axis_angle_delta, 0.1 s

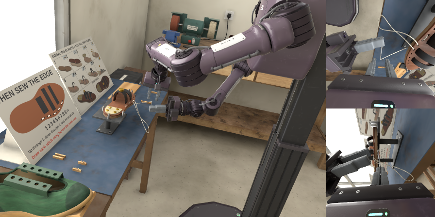R 475 -25 90, 91 42 -4, 1 -11 -99, 1. L 486 -68 128, 15 -33 -93, 98 15 11, 26. Base. Camera 269 1064 646, 13 -89 -44, -97 -21 14

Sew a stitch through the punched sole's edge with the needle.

right position: 0.0 0.0 0.1; rotation: 0.98 0.21 0.00 1.3; gripper: 0.0
left position: 0.2 -0.2 -1.4; rotation: 0.53 0.82 0.20 0.1
base: 0.0 0.0 0.0
